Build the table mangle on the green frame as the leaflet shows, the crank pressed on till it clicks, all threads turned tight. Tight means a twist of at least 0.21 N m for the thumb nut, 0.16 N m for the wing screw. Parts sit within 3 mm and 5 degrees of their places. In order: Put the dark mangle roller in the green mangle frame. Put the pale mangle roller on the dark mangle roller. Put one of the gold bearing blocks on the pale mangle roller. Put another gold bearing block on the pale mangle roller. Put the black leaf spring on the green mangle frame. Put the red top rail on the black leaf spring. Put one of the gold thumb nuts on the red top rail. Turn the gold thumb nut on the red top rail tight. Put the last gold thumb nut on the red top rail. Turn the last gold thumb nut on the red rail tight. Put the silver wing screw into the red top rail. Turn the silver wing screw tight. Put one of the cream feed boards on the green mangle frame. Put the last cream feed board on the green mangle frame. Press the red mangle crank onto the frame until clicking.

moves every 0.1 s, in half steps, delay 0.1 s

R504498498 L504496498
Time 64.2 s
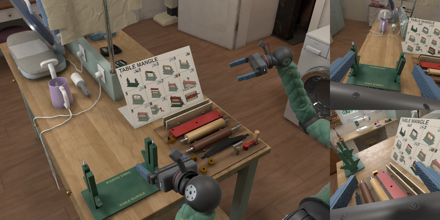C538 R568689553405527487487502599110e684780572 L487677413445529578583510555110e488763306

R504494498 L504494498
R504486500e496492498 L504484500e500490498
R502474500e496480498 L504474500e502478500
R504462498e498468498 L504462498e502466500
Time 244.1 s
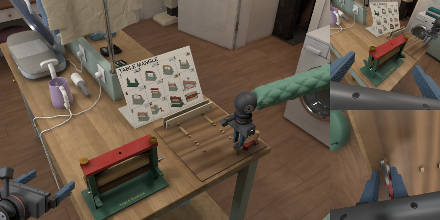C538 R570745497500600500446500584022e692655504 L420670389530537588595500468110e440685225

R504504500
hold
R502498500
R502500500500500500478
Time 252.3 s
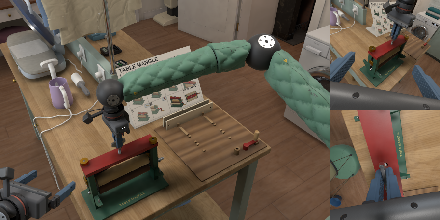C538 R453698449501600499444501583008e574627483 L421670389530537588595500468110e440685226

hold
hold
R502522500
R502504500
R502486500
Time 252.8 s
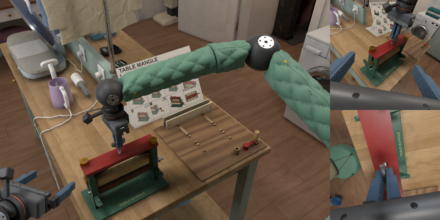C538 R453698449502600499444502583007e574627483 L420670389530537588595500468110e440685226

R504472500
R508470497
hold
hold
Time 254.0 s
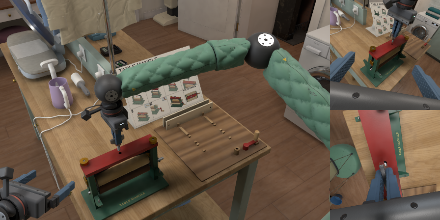C538 R453694449502600499444502583007e575625482 L420670389530537588595500468110e440685225

R504504500
R504508500
hold
hold
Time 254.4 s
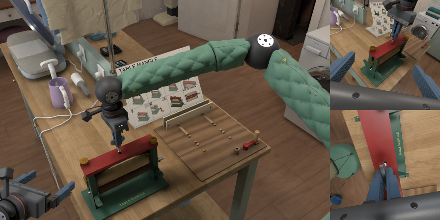C538 R453696450502600499444502583007e575626483 L420670389530537588595500468110e440685225

R504496498
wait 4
R504496498
hold
hold
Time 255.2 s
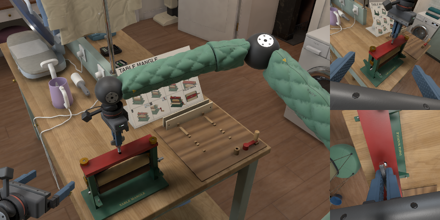C538 R453696449502600499444502583007e575626483 L420670389530537588595500468110e440685225

hold
R504502500
R504508498
R504512498
R502514498
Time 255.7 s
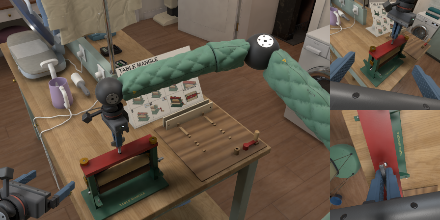C538 R453697449502600499444502583007e575626483 L420670389530537588595500468110e440685225

R502516500e482516494
R502518498e482518496
R502516498e484520498
R502514498e484520498
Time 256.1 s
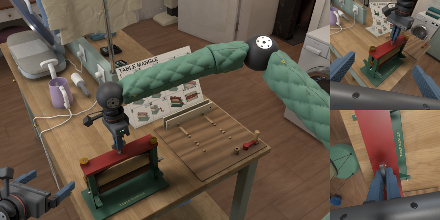C538 R453701449502600499444502583007e574627483 L420670389530537588595500468110e440685225

R502510498e484518496
Re484516496
hold
hold
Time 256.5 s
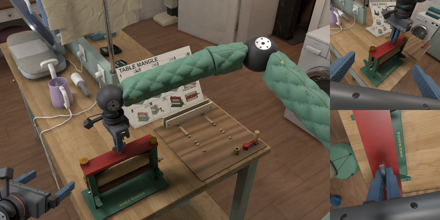C538 R453703450502600499444502583007e574628483 L420670389530537588595500468110e440685225

R502498498500544502500
R502498498500590500500e484482480
R502496498500612500500
R500494498502614500500
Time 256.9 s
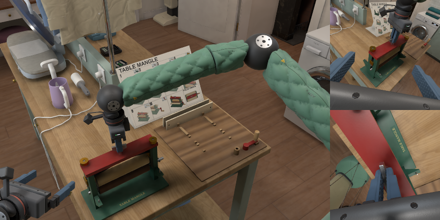C538 R453704449502600499481501598007e574626482 L420670389530537588595500468110e440685225

R500494498502614498500e483470470
R500494498500612498500
R500494498500612498500e477466464
R500494498500612498500
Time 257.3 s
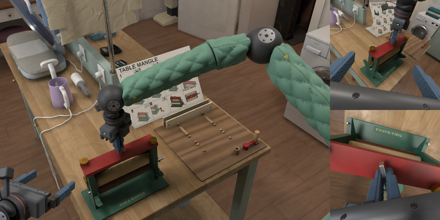C538 R453704450501600499559500581007e574617477 L420670389530537588595500468110e440685225

R500494498502614498500
R500494498502616498500
R500494498502614498500e472466453
R500494498502612498500
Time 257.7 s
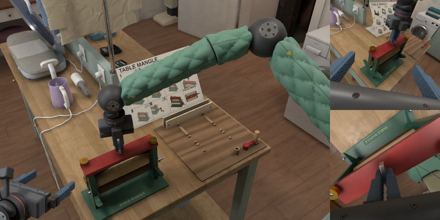C538 R454704450501600498599499512007e573608470 L420670389530537588595500468110e440685225

R500494498502614498500
R500494498502616496500
R500494498502614496500e464468434
R500494498502606496500
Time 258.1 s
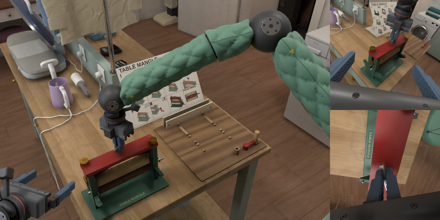C538 R454704450500600498577499436007e571599461 L420670389530537588595500468110e440685225

R500494498502570496500
hold
hold
hold
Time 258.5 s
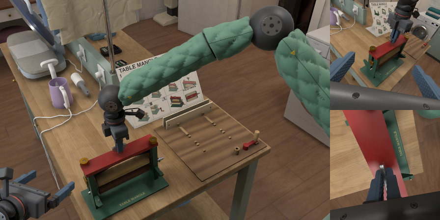C538 R454704449501600499545499411007e569592452 L420670389530537588595500468110e440685225

R500494498498500498540
R500494498498500498540
R500494498500500498540
R504498498500500500530
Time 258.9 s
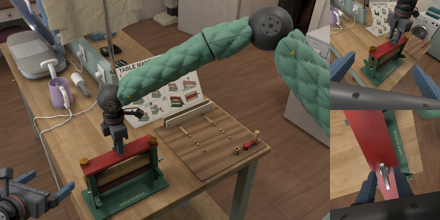C538 R453703449501600499545498411043e568592452 L420670389530537588595500468110e440685225

hold
hold
R504496498500492500500
R502496498500452500500
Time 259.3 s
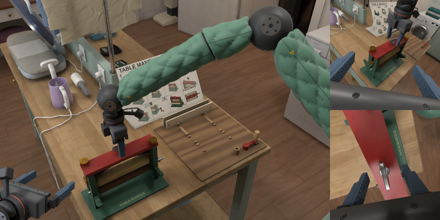C538 R453703449501600499545498411062e568592452 L420670389530537588595500468110e440685225

R502498498500412500500
R504498502498390502500
R504498502498386502500
R504496500498384502500
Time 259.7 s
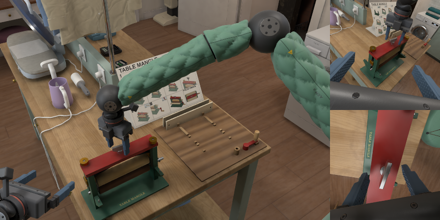C538 R453703449502600499589498454062e570598460 L420670389530537588595500468110e440685226

R504496496498384502500e492558541
R504496498498386502500
R504496498500384502500
R502496500498384502500
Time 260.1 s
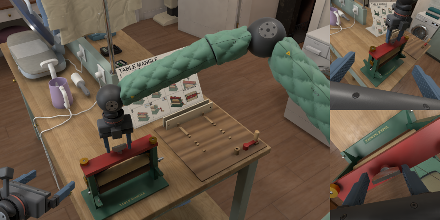C538 R453703449502600499594499535062e572608470 L420670389530537588595500468110e440685225

R502496500498384502500
R504498500498386502500e490554525
R504498498498386504500
R504496496498384502500
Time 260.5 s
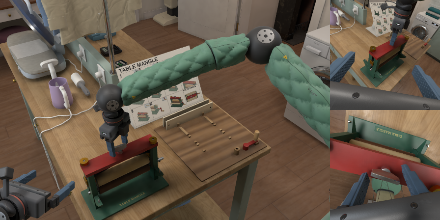C538 R453703449502600499536501593062e574618478 L420670390530537588595500468110e440685225

R504496498498388502500
R502496500498386502500e485548513
R502498500498386502500
R504498498500384502500
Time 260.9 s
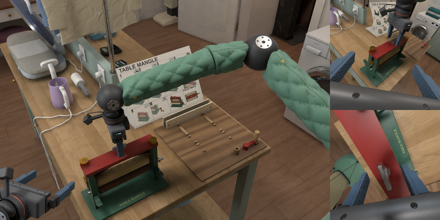C538 R453703449502600498456502590062e574627483 L420670389530537588595500468110e440685225

R504498498500384502500
R504496500498384502500e485542507
R504496500498386502500
R502496498498386502500
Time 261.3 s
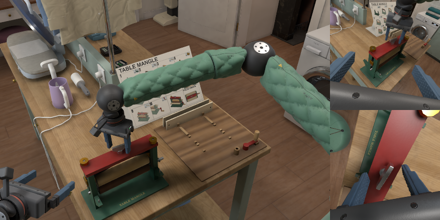C538 R453703449502600499404502528062e574634486 L420670389530537588595500468110e440685225

R504498498498386502500
R504498500498384502500e484538502
R504496500500384502500
R502496498500384502500
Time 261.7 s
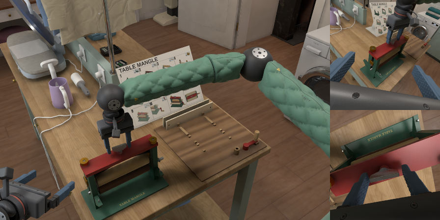C538 R453703449501600498415500448062e574641488 L420670389530537588595500468110e440685225

R502496496498384502500
R504498498498386502500e484532498
R504496500498392502500
R504496500500430500500
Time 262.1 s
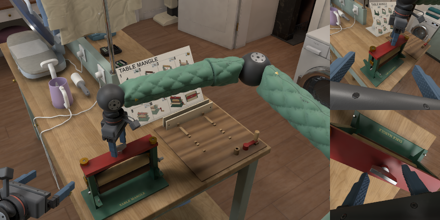C538 R453703449501600498480499402062e574647490 L420670389530537588595500468110e440685225

hold
R502496498
R502498498500500502460
R504498498500500502460
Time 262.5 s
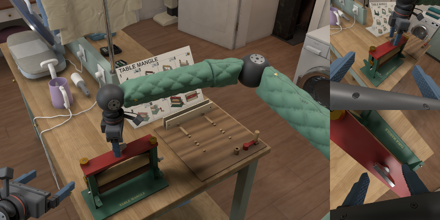C538 R453703449502600499502499400062e573648490 L420670389530537588595500468110e440685225

R504496500500500500460
R504496500500500500460
R504496498500500500474
hold
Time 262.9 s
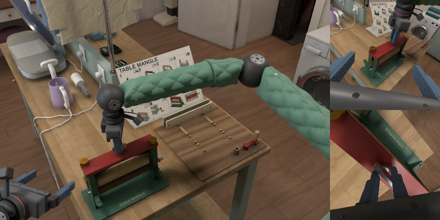C538 R453703449501600499502499400015e574648490 L420670389530537588595500468110e440685225

R502496498
hold
R502496498500508500500
R502496498500546500500
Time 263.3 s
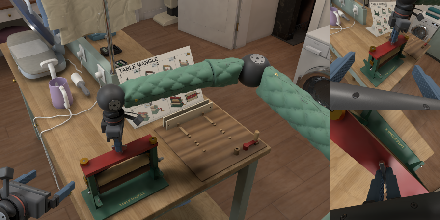C538 R453703449501600499501499400007e574648490 L420670389530537588595500468110e440685225

R502496498500590500500e485490488
R502496498500612498500
R502496498500614498500
R502496496500618498500e485480485
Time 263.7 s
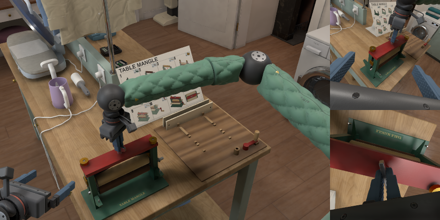C538 R453703450501600499443500418007e574645489 L420670389530537588595500468110e440685225

R502496496500618498500
R502496496500616498500
R502496496500616498500
R500496496502616498500e482476480
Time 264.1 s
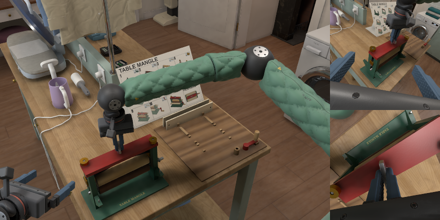C538 R454703450501600499401501487007e575640488 L420670390530537588595500468110e440685225

R500496496502618498500
R500496496502618498500e480472478
R500496496502616496500
R498496496502614496500e480472474
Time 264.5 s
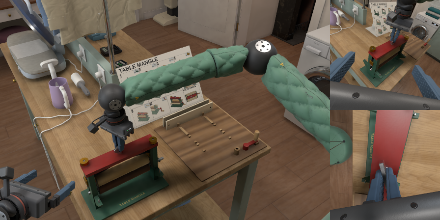C538 R454703450501600498424501565007e575633486 L420670389530537588595500468110e440685225

R498498496502616496500
R498498498502618498500e479470472
R498496498500618498500
R498496498500618498500
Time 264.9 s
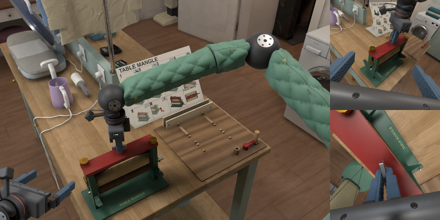C538 R454703449501600499497501600007e574625482 L420670389530537588595500468110e440685225

R498496498500616498500e477466466
R498496498500618498500
R498496498500618498500
R498496500502616498500
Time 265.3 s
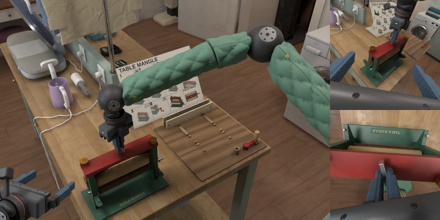C538 R454703449501600499571500570007e574616476 L420670389530537588595500468110e440685225

R498496500502618498500e474466457
R498496500502616498500
R500496500502614498500
R500496500502616498500e471464445
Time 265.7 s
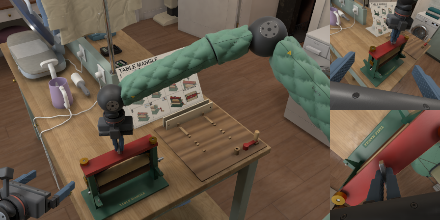C538 R454703449501600498600499494007e572607469 L420670389530537588595500468110e440685225

R500496500502616498500
R500496500502618496500
R502496500502608496500
R502496500502570496500
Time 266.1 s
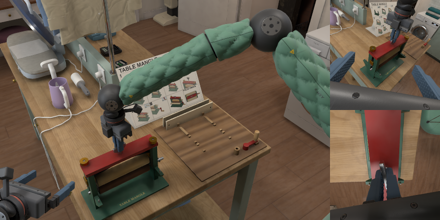C538 R453703449500600498563498422007e570597458 L420670389530537588595500468110e440685225

hold
hold
hold
R502496498500500498540
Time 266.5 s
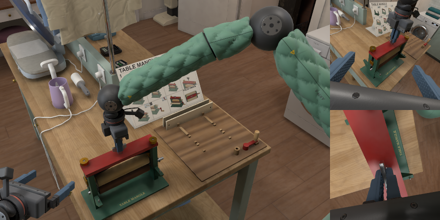C538 R453703449501600499546499411007e569593453 L420670389530537588595500468110e440685226

R502496498500500498540
R502496498500500498540
R502496498500500498540
R504498500500500498532
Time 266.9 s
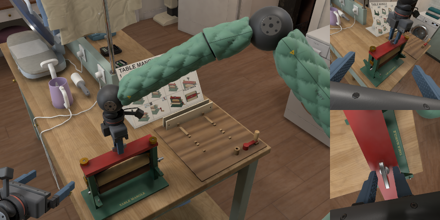C538 R453703449501600499545499411041e569593453 L420670389530537588595500468110e440685225

hold
hold
hold
R504496500500476502500
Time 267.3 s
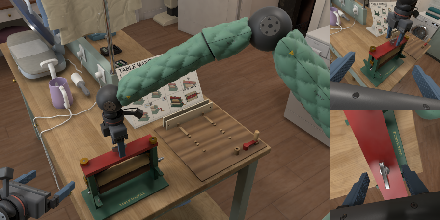C538 R453703449502600499545498411062e569593453 L420670389530537588595500468110e440685225

R502496498498432502500
R504498500498398502500
R504500500498386502500
R504498500498384502500
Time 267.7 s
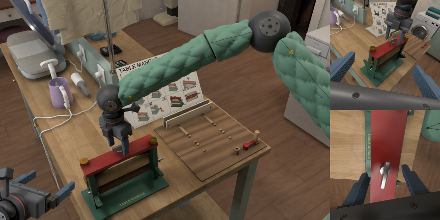C538 R453703449501600499584498445062e570598460 L420670389530537588595500468110e440685225

R502496498500384502500e492558541
R504496498500384502500
R504496496498384502500
R504498498498386502500
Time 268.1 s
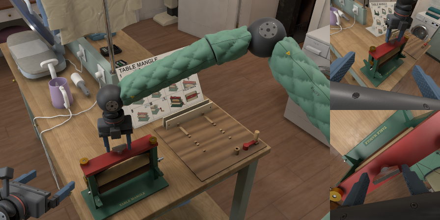C538 R453703449502600499597499526062e573608470 L420670389530537588595500468110e440685225

R502498500498386502500e487560529
R502498500498384502500
R504496498498386502500
R504496498498384502500e488552519
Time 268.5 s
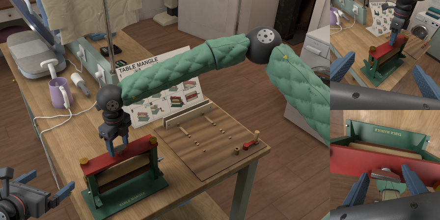C538 R453703449502600498547501588062e574618477 L420670389530537588595500468110e440685225

R504496498500384502500
R504498498500386502500
R502498500498386502500
R502498500498386502500e485546511
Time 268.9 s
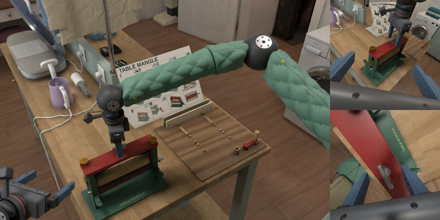C538 R453703449502600499465501594062e574626482 L420670389530537588595500468110e440685225

R504498498498386502500
R504496498498386502500
R504498498498384502500
R502496500498384502500e483542504
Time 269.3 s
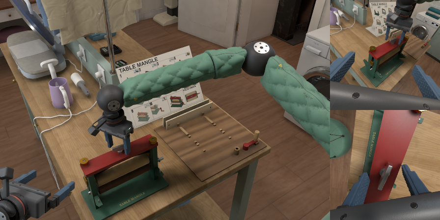C538 R453703449501600499408502538062e574634486 L420670389530537588595500468110e440685225

R504498500498384502500
R504496500500384502500
R504498498500384502500e484536500
R504496498498382502500
